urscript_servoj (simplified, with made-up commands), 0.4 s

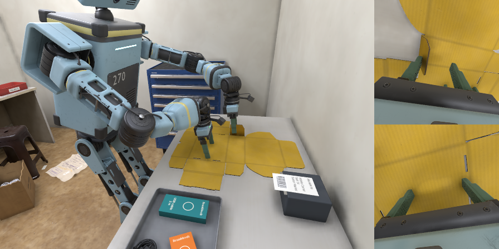R joints 68 15 -78 87 44 -84 69, 479 -36 17, 22 0 -98, 0 -100 0, 110. L joints 86 18 -88 67 74 -70 51, 580 85 65, 14 -12 -98, -1 -99 12, 63. Torso joints 489. Base. Camera 596 -809 518, -24 87 -44, 97 25 -5
right: servoj([1.1908, 0.2665, -1.3633, 1.5106, 0.7653, -1.4707, 1.1974])
right: rq_move(0)
left: servoj([1.5019, 0.3054, -1.5347, 1.1646, 1.2846, -1.2166, 0.8818])
left: rq_move(108)
set_torso([0.489])
set_base([0.000, 0.000, 0.0000])

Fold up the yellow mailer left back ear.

right: servoj([1.1830, 0.2659, -1.3706, 1.4941, 0.7613, -1.4490, 1.1827])
left: servoj([1.4238, 0.3080, -1.4776, 1.1165, 1.3288, -1.0937, 0.7810])
left: rq_move(141)
set_base([0.000, 0.000, 0.0002])
